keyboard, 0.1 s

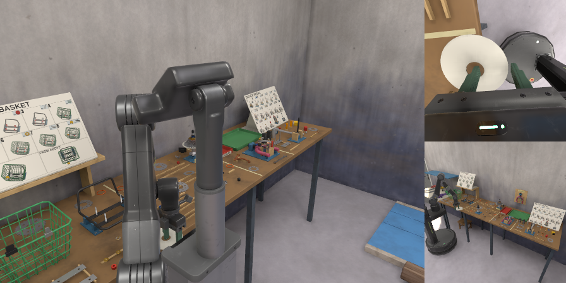R -159 798 968, 0 100 -1, 76 -1 -65, 60. Base. Camera 812, 0 38 93, 100 1 0

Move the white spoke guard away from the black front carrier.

> a5 r14 w1 e3 j1
